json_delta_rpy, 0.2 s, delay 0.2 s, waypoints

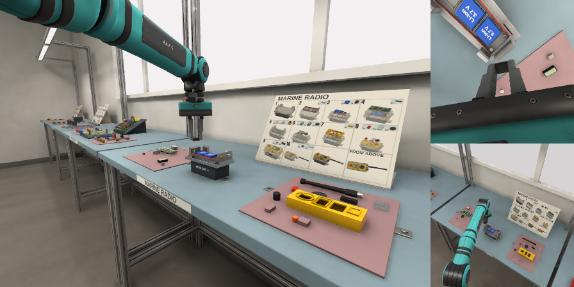R 679 322 112, 0 1 -100, -90 44 0, 21. Camera 277 -254 216, 64 75 -18, 76 -65 -1

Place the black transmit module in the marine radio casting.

{"arm": {"position": {"x": -4.8, "y": -111.5, "z": -4.5}, "rotation": {"roll": -0.3, "pitch": 0.5, "yaw": 27.5}, "grip": 0.09}}
